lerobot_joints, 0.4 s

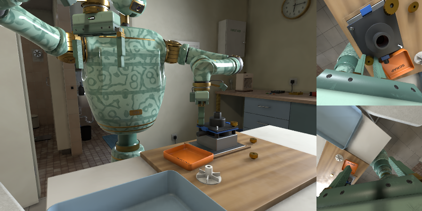R joints 117 45 -92 112 -112 119 -113, 413 -190 337, 0 0 -100, -64 -77 0, 110. L joints 74 52 -84 128 107 -108 163, 354 199 119, 1 0 -100, 80 -60 1, 22. Torso joints 376. Base. Camera 946 -285 309, -88 44 -17, 45 89 -2
{"right_j1.pos": 116.6, "right_j2.pos": 45.1, "right_j3.pos": -91.9, "right_j4.pos": 111.8, "right_j5.pos": -111.8, "right_j6.pos": 119.3, "right_j7.pos": -113.2, "right_grip.pos": 100, "left_j1.pos": 73.9, "left_j2.pos": 52.2, "left_j3.pos": -84.5, "left_j4.pos": 128.1, "left_j5.pos": 106.8, "left_j6.pos": -108.0, "left_j7.pos": 163.2, "left_grip.pos": 20, "t1.pos": 376.1, "forward.pos": 0.0, "left.pos": 0.0, "turn_left.pos": 0.0}

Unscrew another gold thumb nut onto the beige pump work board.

{"right_j1.pos": 116.6, "right_j2.pos": 45.1, "right_j3.pos": -91.9, "right_j4.pos": 111.8, "right_j5.pos": -111.8, "right_j6.pos": 119.3, "right_j7.pos": -113.2, "right_grip.pos": 100, "left_j1.pos": 73.5, "left_j2.pos": 52.0, "left_j3.pos": -83.9, "left_j4.pos": 128.2, "left_j5.pos": 107.0, "left_j6.pos": -108.5, "left_j7.pos": 156.6, "left_grip.pos": 30, "t1.pos": 376.0, "forward.pos": -0.1, "left.pos": 0.0, "turn_left.pos": 0.0}
